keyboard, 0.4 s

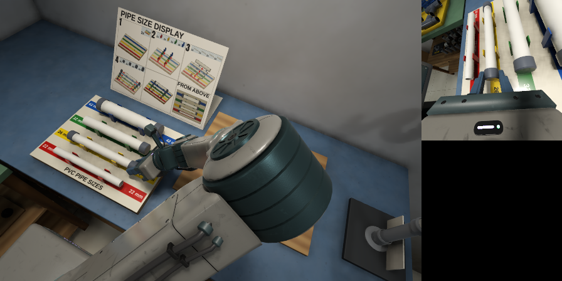R -171 636 309, -72 68 12, 41 29 87, 31. Base. Camera 1493, 8 83 55, 100 -9 0

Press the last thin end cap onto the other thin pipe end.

> a7 w4 x31 B 0 0 -0.1
